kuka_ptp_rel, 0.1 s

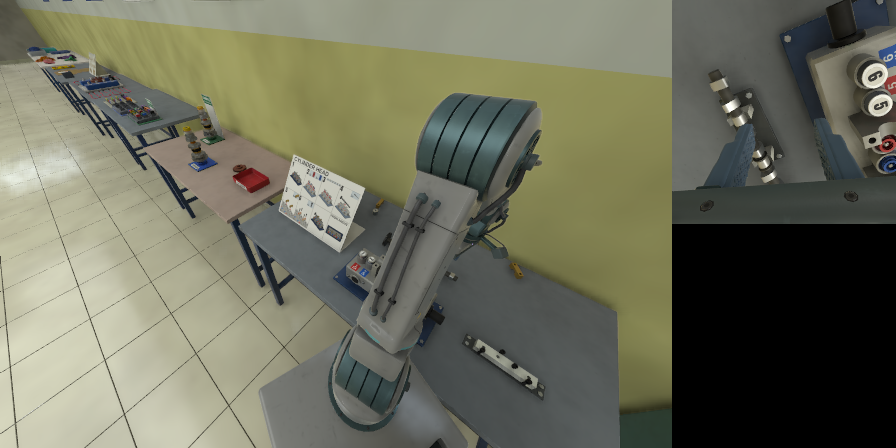R joints 60 18 -16 120 11 43 -86, 185 -396 214, 4 1 -100, -5 100 0, 50. Torso joints 604. Base. Head -29 45. Camera -6 110 779, 62 -35 -70, -49 -87 0

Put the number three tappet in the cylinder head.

PTP_REL {A1 0.32, A2 2.49, A3 -1.65, A4 -4.36, A5 2.12, A6 2.32, A7 -0.09}
